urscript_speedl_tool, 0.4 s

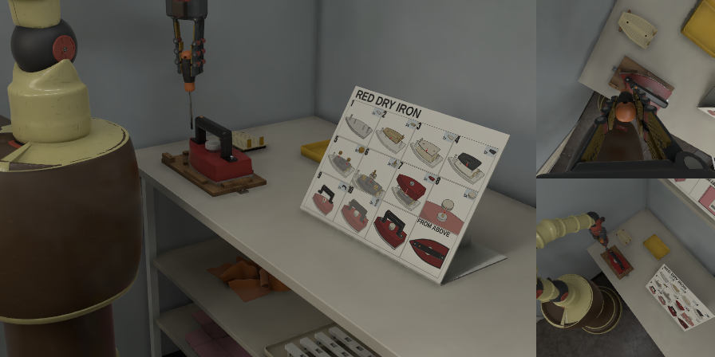R -192 440 1858, 1 100 1, 92 0 -38, 30. Base. Camera 701, 0 37 93, 100 -1 0

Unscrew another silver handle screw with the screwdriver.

speedl(in_tool([0.018, 0.017, 0.042, 0.00, -0.01, 0.02]), a=5)
rq_move(213)
set_base([0.000, 0.000, 0.000])
